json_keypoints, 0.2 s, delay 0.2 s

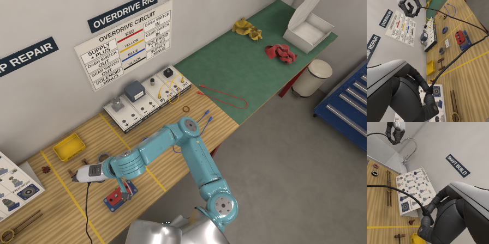R 421 24 363, 25 19 -95, 59 75 30, 2, tips 17 35 106, 19 58 107, 7 45 62. L 376 396 336, 27 12 -95, -50 87 -3, 2, tips 18 -34 106, 18 -58 108, 7 -45 63. Base. Camera 110 -43 1141, 30 -37 -88, -68 -73 8
{"right": {"points": [391.3, 1.6, 476.8, 414.6, 16.0, 359.5, 427.4, 32.3, 366.1], "thumb": [17.5, 34.6, 106.3], "index": [18.7, 57.8, 107.5], "middle": [6.5, 45.0, 62.2]}, "left": {"points": [343.2, 380.6, 450.2, 370.6, 405.2, 335.5, 381.7, 385.9, 336.1], "thumb": [17.6, -34.0, 106.4], "index": [18.4, -57.7, 107.7], "middle": [6.5, -44.9, 62.9]}, "base": [0.0, 0.0, 0.000]}

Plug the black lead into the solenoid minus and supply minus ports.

{"right": {"points": [392.2, -1.8, 476.6, 415.9, 13.6, 359.6, 427.7, 28.6, 365.6], "thumb": [18.3, 38.8, 104.4], "index": [19.4, 53.8, 105.5]}, "left": {"points": [344.2, 377.2, 450.8, 372.0, 401.2, 336.1, 382.0, 383.8, 336.7], "thumb": [17.7, -38.2, 104.3], "index": [19.1, -53.6, 105.7], "middle": [6.5, -44.4, 63.3]}, "base": [7.8, -86.5, 0.002]}
